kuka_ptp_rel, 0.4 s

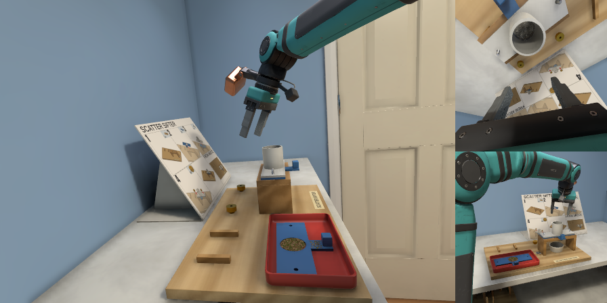R joints 2 5 91 19 67 -37, 777 36 210, 31 28 -91, -51 85 9, 74. Camera 162 400 279, 90 -41 -16, -43 -90 -10

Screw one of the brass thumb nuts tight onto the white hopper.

PTP_REL {A1 -3.13, A2 7.52, A3 -8.06, A4 -8.93, A5 6.94, A6 18.06}
GRIP(44.1)
